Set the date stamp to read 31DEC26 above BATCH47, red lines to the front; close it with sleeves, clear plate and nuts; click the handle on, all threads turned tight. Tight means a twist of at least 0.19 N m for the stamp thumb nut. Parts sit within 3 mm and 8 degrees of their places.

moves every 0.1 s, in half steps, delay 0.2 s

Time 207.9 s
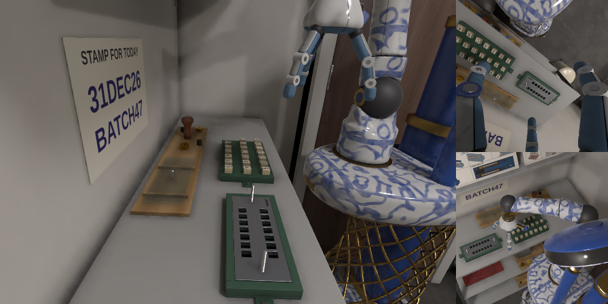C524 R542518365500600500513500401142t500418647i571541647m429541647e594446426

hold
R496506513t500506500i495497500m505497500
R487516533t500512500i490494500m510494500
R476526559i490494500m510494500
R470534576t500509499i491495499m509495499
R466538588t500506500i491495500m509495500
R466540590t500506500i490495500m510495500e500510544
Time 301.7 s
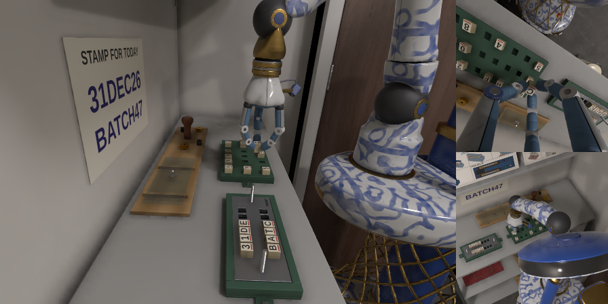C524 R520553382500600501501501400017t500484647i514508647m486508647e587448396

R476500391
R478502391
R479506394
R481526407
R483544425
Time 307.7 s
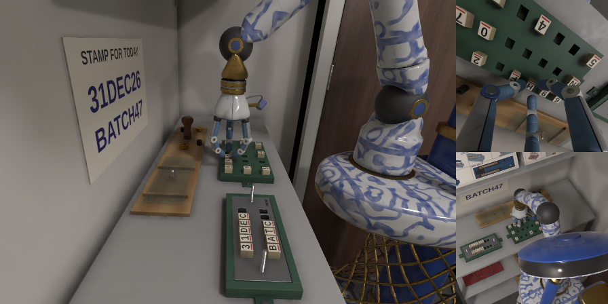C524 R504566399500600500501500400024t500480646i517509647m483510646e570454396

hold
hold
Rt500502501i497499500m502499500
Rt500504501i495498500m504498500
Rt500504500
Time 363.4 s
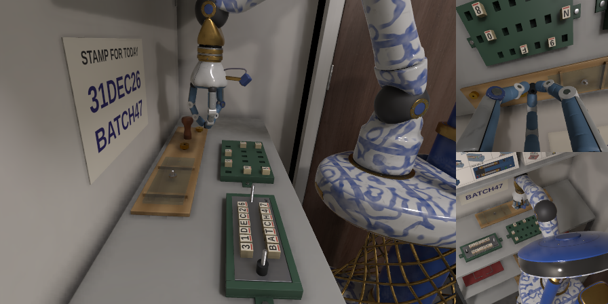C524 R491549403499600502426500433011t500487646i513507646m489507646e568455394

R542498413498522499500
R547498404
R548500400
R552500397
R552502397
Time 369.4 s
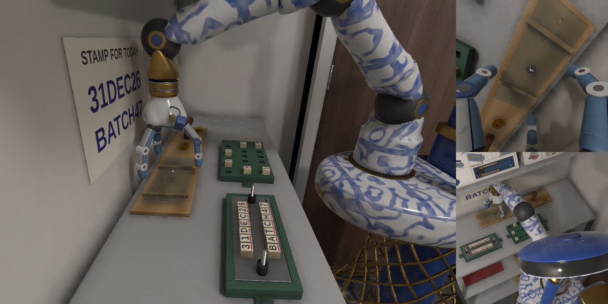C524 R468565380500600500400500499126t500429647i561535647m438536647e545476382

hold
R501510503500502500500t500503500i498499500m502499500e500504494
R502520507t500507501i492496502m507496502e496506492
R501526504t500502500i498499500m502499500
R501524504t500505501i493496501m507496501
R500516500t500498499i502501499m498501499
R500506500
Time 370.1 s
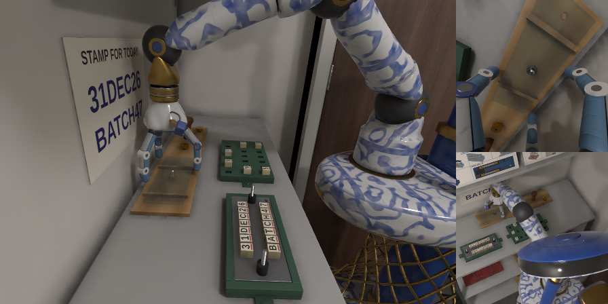C524 R468569381500600500400500500117t500433647i557533647m442533647e544477381

Ri504502499
Rt500502500i498499500m502499500
Rt500509500i492495500m508496500
Rt500514500i490494500m510494500
Rt500511500i490494500m510494500
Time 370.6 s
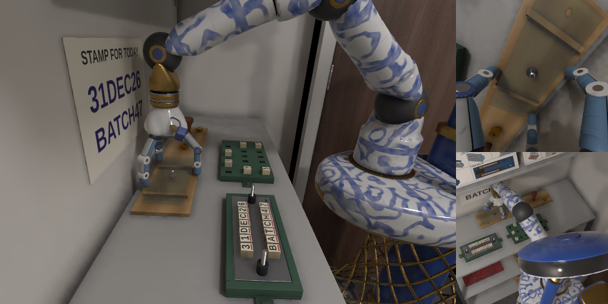C524 R468571381500600500400500500119t500432646i558534647m441534647e544478381

Rt500495500i490494500m510494500
Rt500495500i499499500m501499500
Rt500501501i496496500m503497500
Rt500511501i487492499m512493499
R500496500t500516500i483490498m516490498
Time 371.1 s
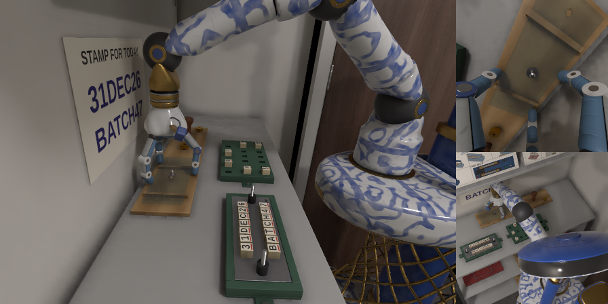C524 R468571381500600500400500500099t500436646i546528647m453528647e544478381

R504474495i485491498
R512450489t500519499i489489498m511490499
R533436471t500517499i493489499m508489499
R552438452i494488499m507488499
R568454434
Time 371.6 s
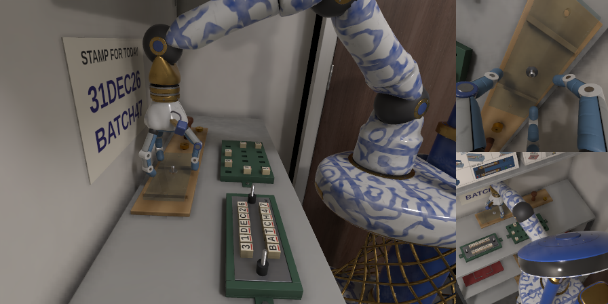C524 R469566380500600500400500500086t500439647i537526646m461527646e546475381

R575474428i494487498m506487498
R578490425
R580496426
R580500426i495488498m505487499
R580500426
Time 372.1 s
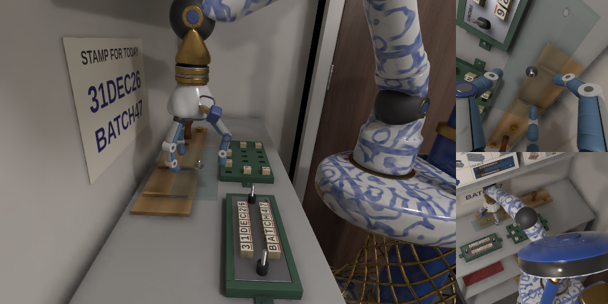C524 R486556363499600500400499500086t500439646i538525646m461526646e561463376

R575504428i496488499m504487499
R570508435
R553512450i497487499
R534514469
R513510485
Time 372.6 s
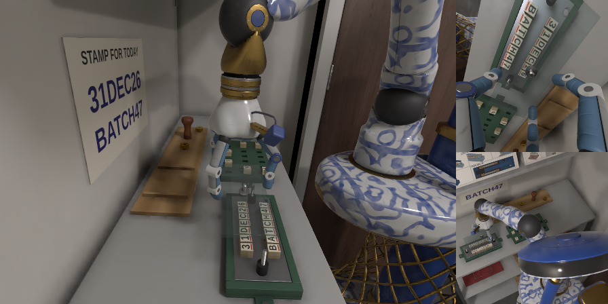C524 R508557343499600501400499500086t500438646i538524647m460525646e575458372

hold
R500500500498500499500
hold
hold
hold
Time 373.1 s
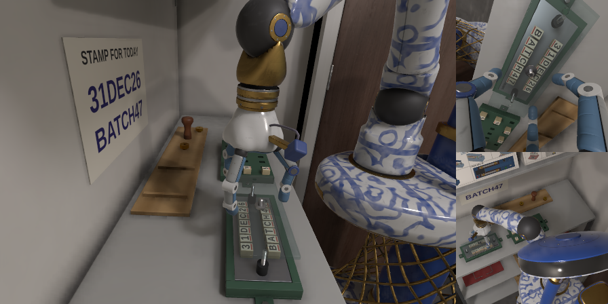C524 R511559340500600500400500500087t500438646i538524647m461525646e575458371

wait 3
R497500501
R497502503500502500500
R497502503
R499504502
R500504500
R500506500
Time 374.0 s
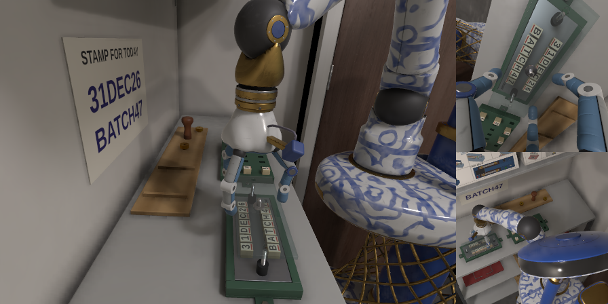C524 R510560341500600500400500500087t500438646i538524647m461525646e575458371

R500508500
R500508500
R500504500
hold
hold
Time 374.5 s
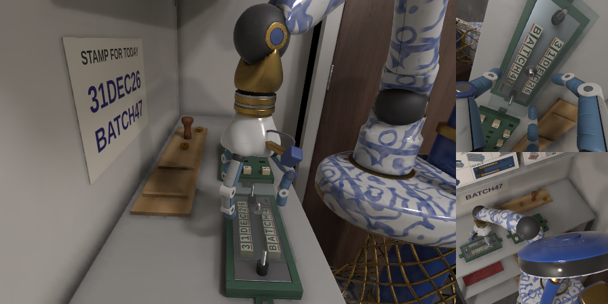C524 R510562341500600500400500500087t500438646i538524647m461525646e574459371

R500508500
R500518500
R500520500
R500516500t500514500i497491498m503491499
R502510501t500505501i499497500m501497500
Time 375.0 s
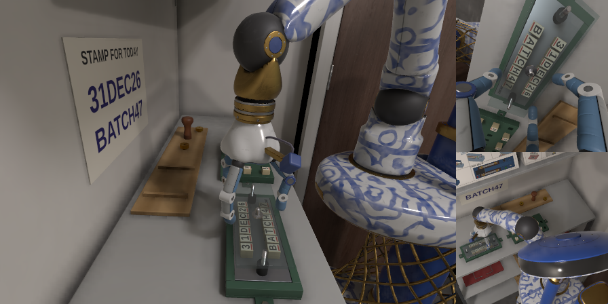C524 R510565341500600500400500501087t500438646i538524647m461525646e574459370

Rt500499500i501500500m499500500
Rt500499500i501501500m499501500
Rt500499500i502501500m498501500
Rt500498500i503501500m497501500
Rt500496500i508503500m492503500
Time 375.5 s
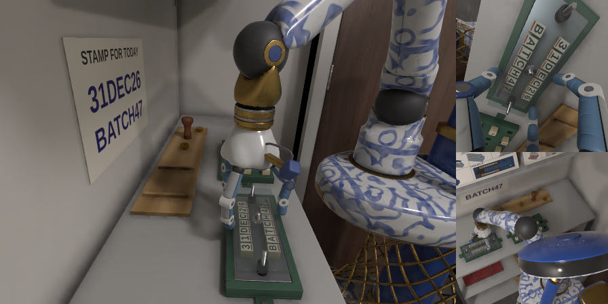C524 R511566341500600500400500500090t500435646i539525647m460526646e573460370

Rt500493500i516507500m486507500
Rt500492500i517508500m484507500
Rt500497501
Rt500502501
Rt500505501
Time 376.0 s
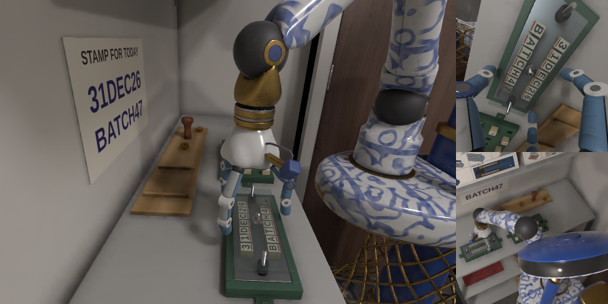C524 R511566341500600500400500500117t500427646i555532647m445532647e573460370

Rt500504500
hold
R499494502
R499472502500496500500
R498446506500492500500t500502500i498499500m502499500
R492430531500486500500t500508500i493496500m507496500
R484432560500484500500t500511500i490494500m510494500
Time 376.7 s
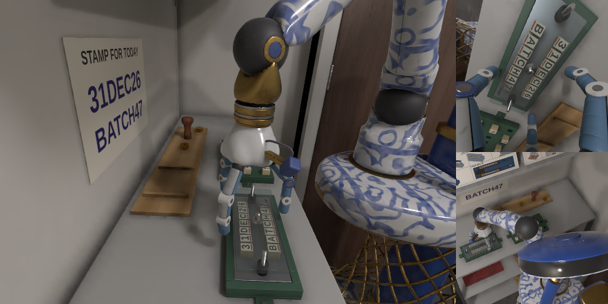C524 R510564341500600500400500499119t500432647i558534647m442534647e574459370

R477456587500482500500t500510500i490494500m510494500
R474482603501482498500t500507500i490494500m510494500e499492534
R469496610503482499500t500504500i490494500m510494500
R469500610502482501500t500504500i490494500m510494500
R471500611502482501500t500506500i490494500m510494500
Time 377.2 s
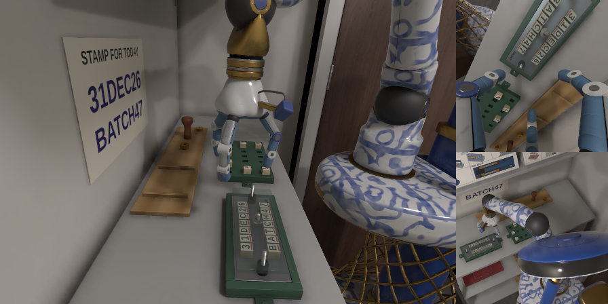C524 R506551358500600499401500485094t500444647i547527647m453527647e577454380

R471500611500482500500t500508500i490494500m510494500
R469500610500482500500t500509500i490494500m510494500
R469500610502482501500t500512500i489494500m511494500
R471500611502482501500t500512500i495497500m505498500
R472500609502482501500t500512500i495497500m505498500
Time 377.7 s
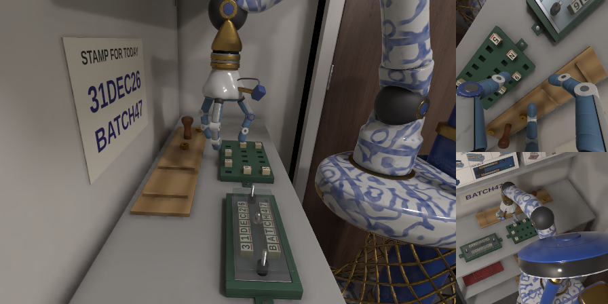C524 R498551387500600499405500468066t500453647i533519647m467519647e572454389

R472500609502482501500t500506500i498499500m501499500
R470500608502482501500t500503499i493496498m507495498
R469500610502482501500t500502500i499499500m502499500
R471500611502482501500i498499499m502499499
R472500609502482501500t500506499i495497498m505497498e458528538
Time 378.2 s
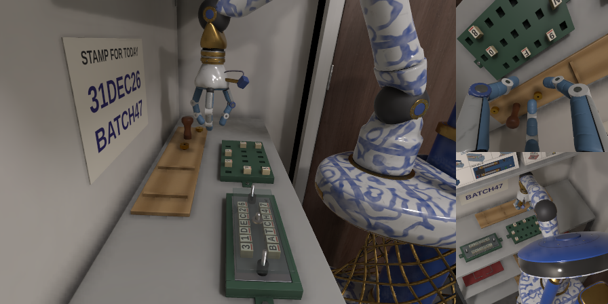C524 R490551415500600499412500453045t500467647i525514647m474515646e563458398

R472500609502482501500t500503500i501501500m499501500e456532542
R470504608500484500500t500503499i497498499m503498499e456538549
R473512607500484500500t500500501i504502502m496502502
R477538587501482503500
R483562562501484503500i503502501
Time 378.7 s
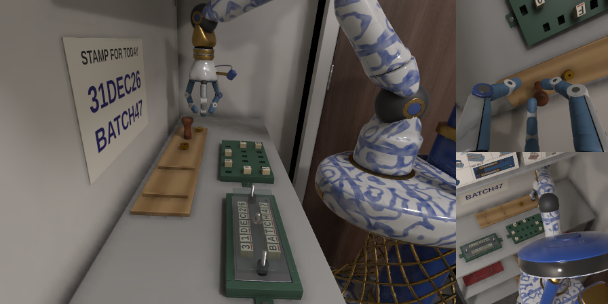C524 R483551444501600499420500439037t500471646i522513645m478513645e552466410

R492562531502488501500
R497546509502492501500
R499524497
R501510498
hold
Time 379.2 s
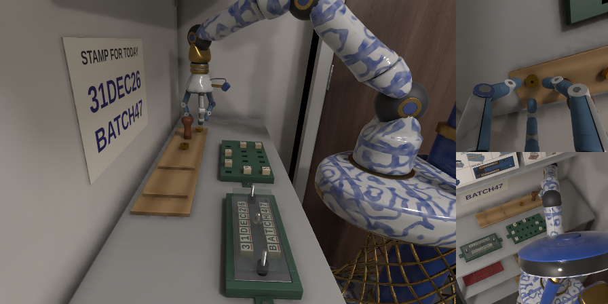C524 R479564458500600500429500430041t500471647i524514646m475514647e544475419

hold
R500500500
R500500500500498500500
hold
R500500500500500500500
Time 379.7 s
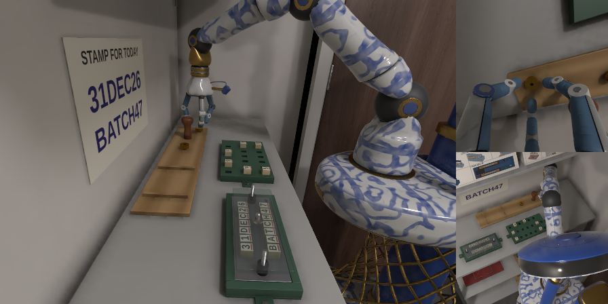C524 R479565458500600500429500430041t500471647i525514646m475514647e544475418

R500502500
R500512500
R500522500
R499526502
R499522502
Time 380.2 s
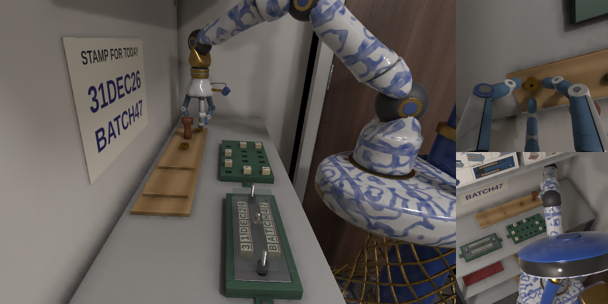C524 R479567458500600500429500429041t500471647i525514646m475514647e544476419

R500512500
hold
hold
Rt500504500i498499500m503498500
Rt500509500i493496500m508496500
Rt500507500i494497500m506497500
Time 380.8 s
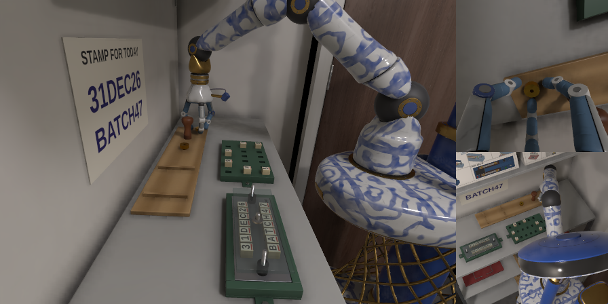C524 R479571458500600500429500429041t500471647i525514646m475514647e543477419

Rt500505498i494497498m506497498
Rt500502500i499499500m502499500
Rt500504500i497498500m504497500
hold
Rt500501500i497498500
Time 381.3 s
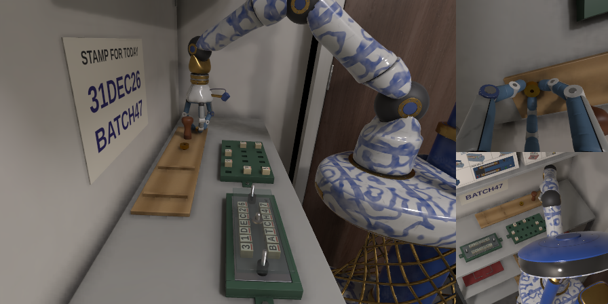C524 R479571458500600500429500429026t500480646i518511646m482510646e543477419

Rt500502499i498499499m503498499
Rt500506497i494497497m507496496
R500496500t500507497i494496497m508496496
R501474498500502500500
R503450492m506496497
R511432472500504500500
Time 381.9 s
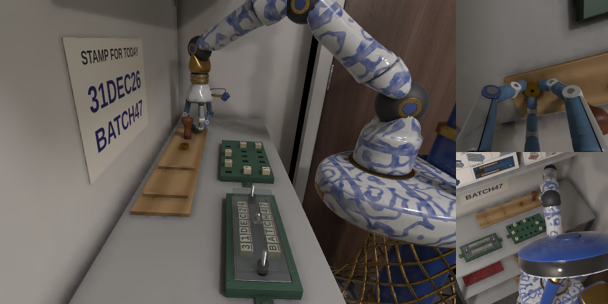C524 R479570458500600500429500429022t500481646i517510646m484510647e543477419

R520428448500506500500
R526442422500508500500
R531464407500506500500
R533484401498506499500
R536494400498506499500
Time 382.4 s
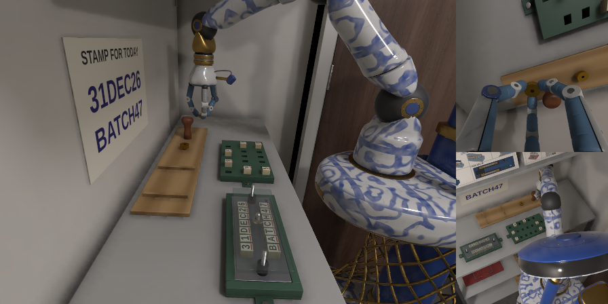C524 R484554443499600500426500433022t500482646i517510646m484510647e554465409

R536498398499506497500e541472453
R536500398499506497500
R534500398498506499500
R534498400500506500500
R534498398501506498500
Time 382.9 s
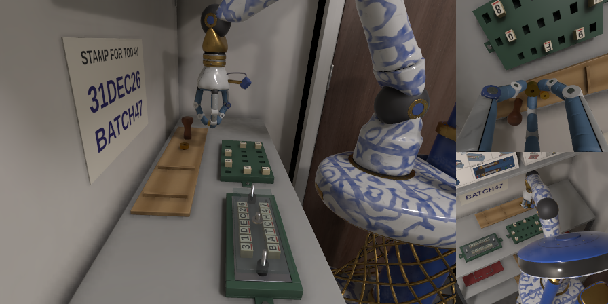C524 R492553419499600500422500437022t500482646i517510646m484510647e563458400

R536500398499508497500
R536500400498508499500
R536498400498506499500
R534500398498506499500
R534500398498506499500i494497497m505495497
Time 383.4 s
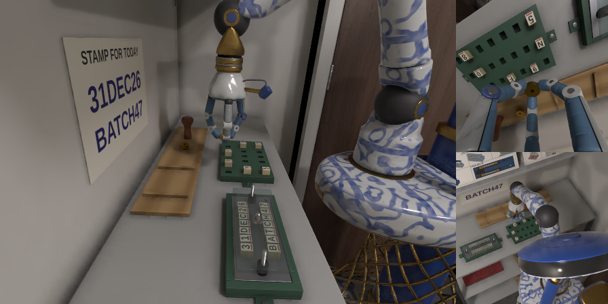C524 R503553390499600500418500443022t500482646i517510646m484510647e575453392

R536500400498506499500
R536500400498506499500
R533506403498506499500
R530510411500506500500
R521514437
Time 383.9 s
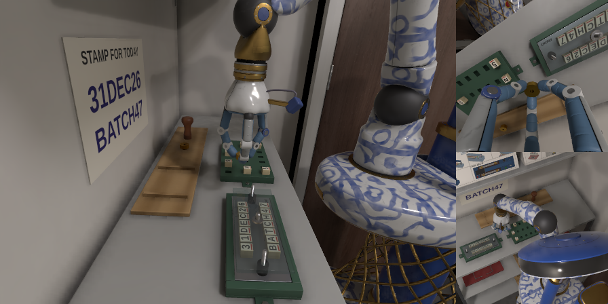C524 R511554366500600500415500447022t500481646i516510646m484509647e579452387

R514516465498502499500
R505512485
R503506492
hold
Ri495495498m507496497
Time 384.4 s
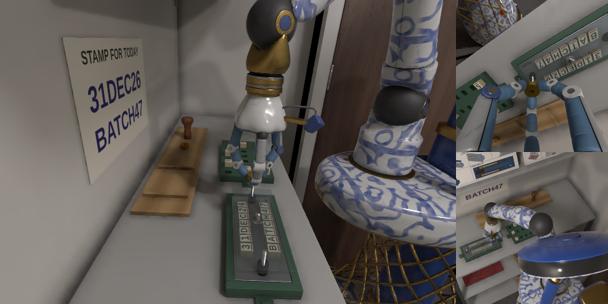C524 R515557354500600500414500449022t500481646i516510646m484509647e579453383

hold
hold
hold
hold
hold
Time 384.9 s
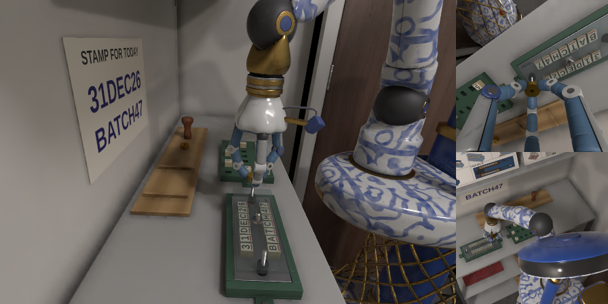C524 R515557354500600500414500449022t500481646i517509646m484509646e579453383

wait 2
R500504500
R500508500
R500508500
R501506503
R501508503
R500510500i494496497m505495497
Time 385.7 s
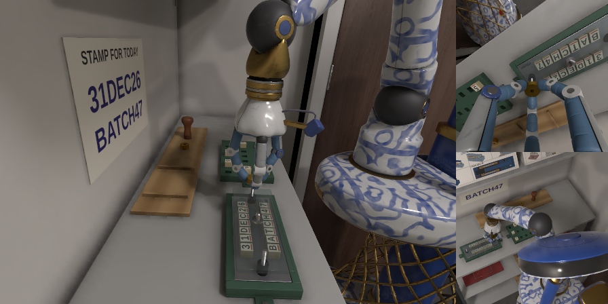C524 R515559354500600500414500449022t500481646i517509646m484509646e579453382

hold
hold
hold
R500504500t500508496i491495495m509493495
R500508500i490494495m510493495e499502489
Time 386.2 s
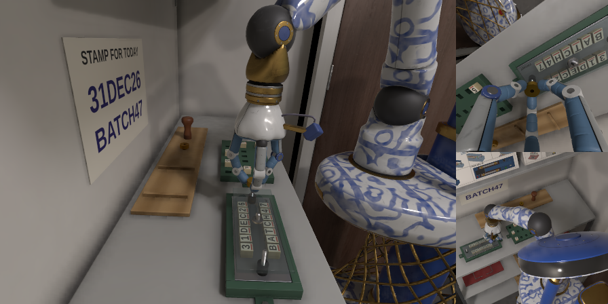C524 R515560354500600500414500449022t500481646i517510646m484509646e578453382

R500510500t500509496
R500510500500508500500
R499506502500544500500
R500502500500584500500
R500500500500606500500
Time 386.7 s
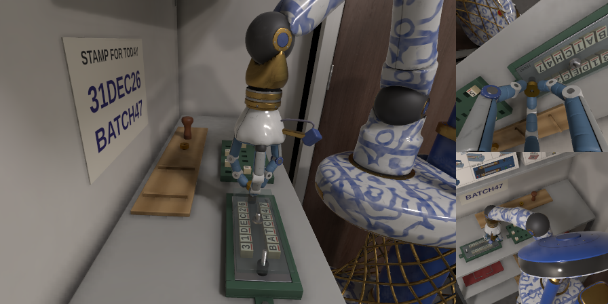C524 R515562354500600500411500454021t500482646i516509646m484509646e578454380

R500500500500610500500
R500500500498612499500
R500500500498612499500
R500500500500610500500
R501500498500610500500
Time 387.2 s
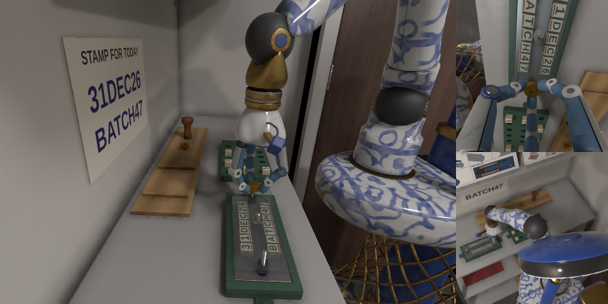C524 R515562354500600500411500547021t500481646i516509646m484509646e579454376

R500500500499610502500e513506475
R498500499500610500500
R498500499500610500500
R498500499500610500500
R500500500499610502500
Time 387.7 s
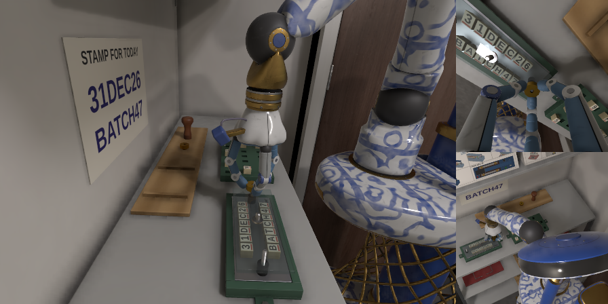C524 R515562354500600500501500600021t500482646i516509646m484509646e582456370

R500500500500612500500
R500500500500612500500
R498500499500604500500t500507498i493495497m507494496
R500500500500566500500t500502499i498498499m503498499
R499500502t500499500i500501500m499500500
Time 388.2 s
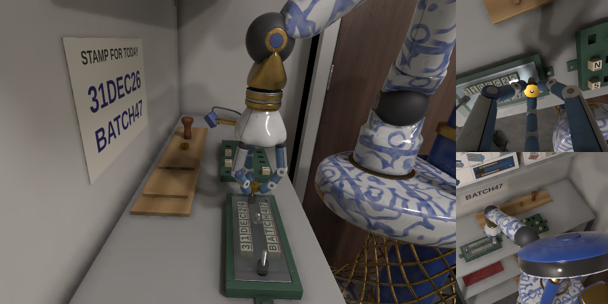C524 R516563354500600500580500561021t500482646i516509646m484509646e584458364

Rt500499500i501501500m499501500
Rt500498500i501501500m498501500
Rt500498500i502501500
Rm499500500
Ri500500499
R500500500500492500500t500499500i501500500m499501500
R500500500500454500500t500497500i503502500m496502500
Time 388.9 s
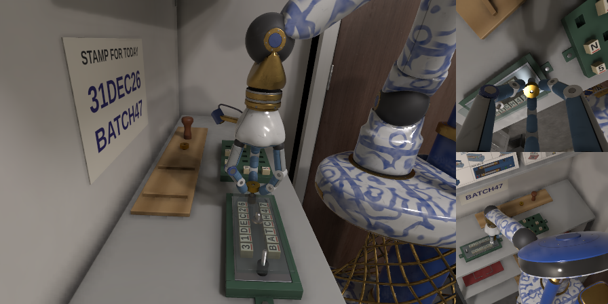C524 R515563354500600500590500544027t500478647i519511646m482510647e585459362

R500500500500414500500t500496500
R500498500500392500500i503502501m497502500
R500498500500386500500e492490525
R500500500500386500500
R500500500500388500500i501500500
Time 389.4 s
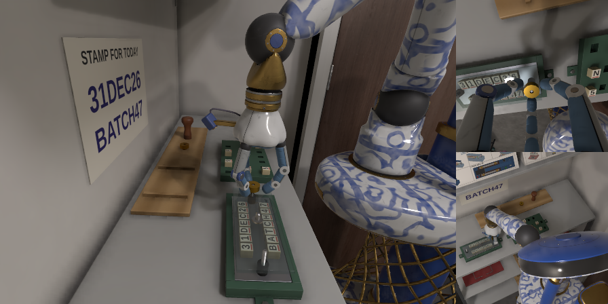C524 R515563354500600500556500583034t500475647i521512646m478512647e583457366

R499498502500388500500
R499500502500386500500
R500500500500386500500
R500500500500386500500
R500498500500388500500
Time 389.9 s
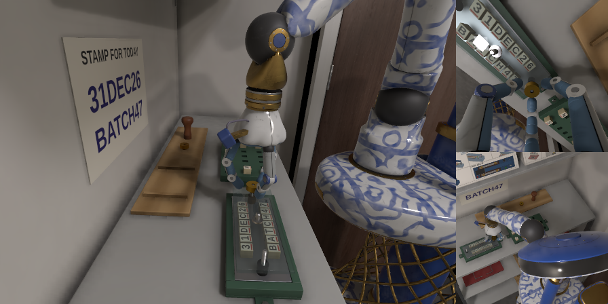C524 R515563354500600500457500590036t500474647i522513647m478513647e581455373

R500498500500388500500
R500500500500386500500
R500500500500386500500
R500500500500388500500
R500500500500388500500e497500509
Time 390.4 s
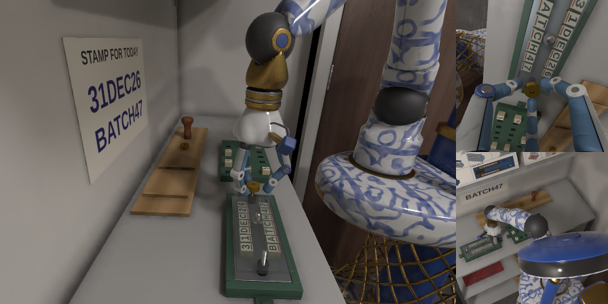C524 R515563354500600500400500510036t500474647i523513647m478513647e578454378

R500500500502386501500
R500500500502386501500
R499498502500386500500
R500498500500386500500
R500500500500388500500
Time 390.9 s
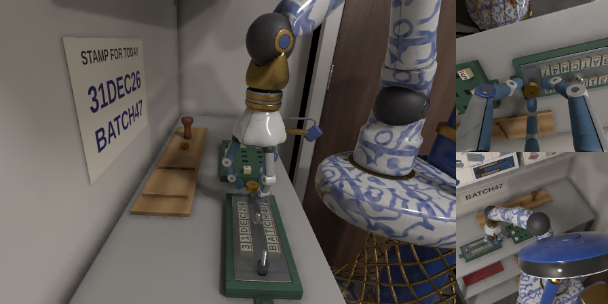C524 R515563354500600500441500419036t500474647i523513647m478513647e577454382

R500500500500388500500
R500500500500386500500
R500500500502386501500
R500500500502386501500
R500500500500388500500
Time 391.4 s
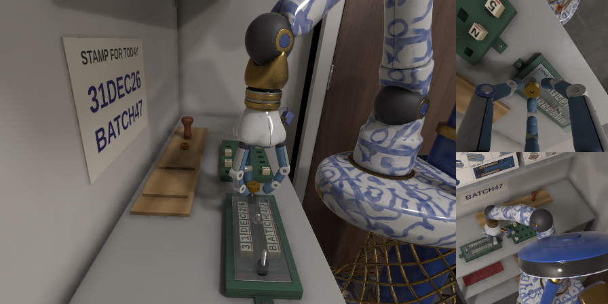C524 R515563354500600500548500412036t500474647i523513647m478513647e574454387

R499500502500388500500
R500500500500386500500t500503500i498499500m503498500e497498509
R500498500500386500500t500509500i493496500m508495500
R503498499500394500500t500508500i494497500m506497500
R499500502499432502500t500504498i494497498m506497497
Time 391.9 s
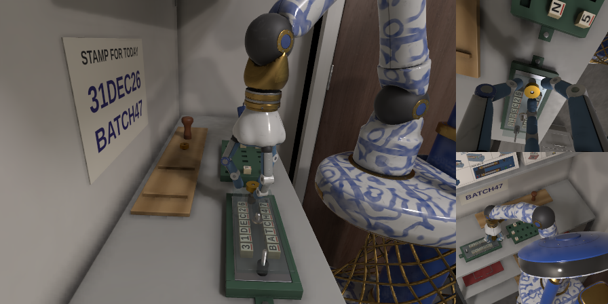C524 R515563354500600500599500486035t500474647i522513647m478513647e572454389

Rt500506497i491495496m509495495
R500500500500496500500t500508496i490494495m512494494
Rt500507497i491494496
Rt500504499i495497498m508498497
Ri495496498
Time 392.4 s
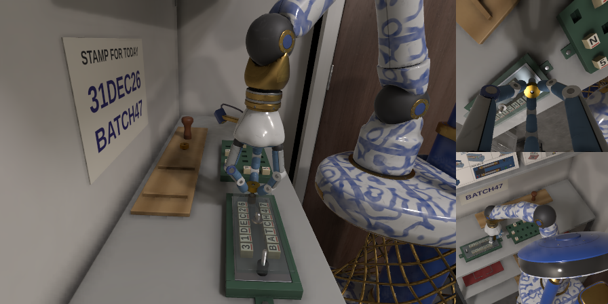C524 R515563354500600500593500536021t500482646i516510646m483508646e571454391

hold
R500498500500526500500i495496497
R502498501500568500500
R501500503500600500500
R499500502500612500500t500504498i493497497m506496497
R500498500498614499500t500505497i491497496m507495496
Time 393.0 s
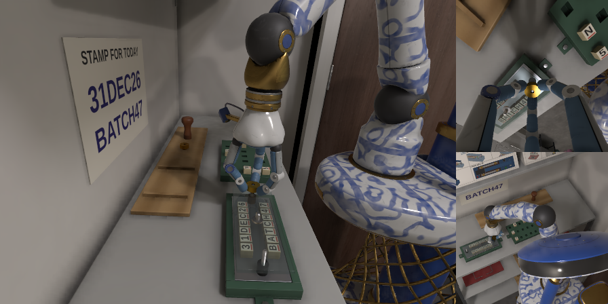C524 R515563354500600500599500515022t500481646i517509646m484510646e572454390

R500498500498614499500t500506497i490496496m508494496
R500498500500614500500i489496495
R500498500500614500500
R500498500500614500500
R500498500498614499500
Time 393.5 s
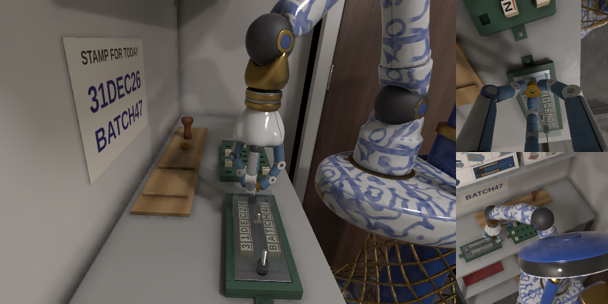C524 R515563354500600500556500417021t500482646i517509646m485509646e574454386

R500498500498614499500e511500480
R500498500498614499500
R500498500500612500500
R500498500500612500500
R500498500500614500500
